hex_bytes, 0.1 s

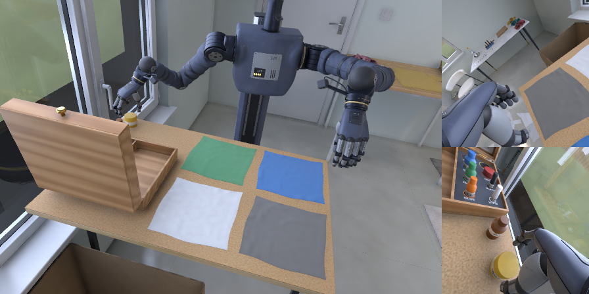R -344 680 1171, 0 100 0, -81 0 -58, 71, tips 15 4 125, 24 90 125, 7 90 125, -10 40 66, -21 39 60. L 380 486 685, 0 100 0, 25 0 97, 56, tips 15 -12 124, 21 -82 126, 4 -82 125, -12 -83 122, -28 -85 109. Base. Camera 1569, 5 58 81, 100 -9 0

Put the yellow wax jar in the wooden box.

8037F78398008008004068008008008008008008008008008008008008008008008008008008008008006B0800800800800800800800800800800800800800800800800800800
